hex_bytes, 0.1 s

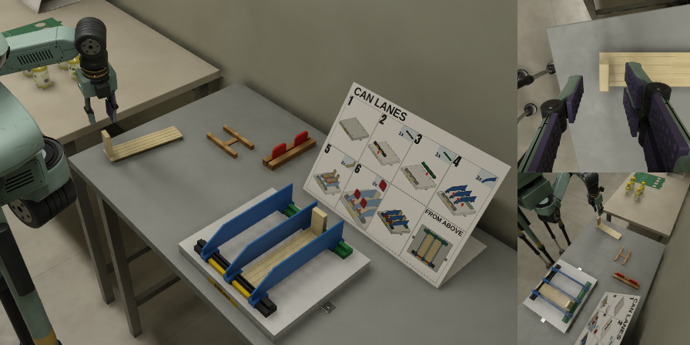R -403 821 1203, -11 98 17, 84 0 54, 39. Base. Camera 966, 0 64 77, 100 -1 0

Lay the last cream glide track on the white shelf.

7DD8028A6800800800ACB800800800
